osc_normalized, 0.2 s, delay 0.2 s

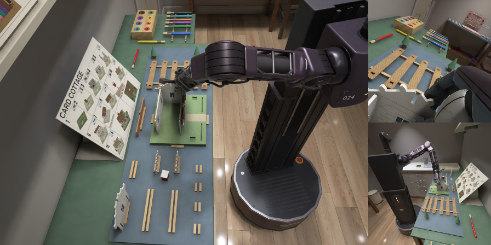R -191 -530 125, -20 -23 -95, -93 34 11, 14, tips 13 26 104, 20 53 105, 5 52 105, -8 34 54, -18 33 48. Base. Camera 558 -627 877, -60 9 -80, 21 98 -5

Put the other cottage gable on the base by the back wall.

[0.022, -0.016, 0.163, 0.000, 0.000, 0.028, 0.65, 0.000, 0.000, 0.000, 0.000, 0.000, 0.000, 0.000, 0.000, 0.000, 0.000, 0.000, 0.000, -0.001, 0.000, 0.009, 0.000, 0.000, 0.000]
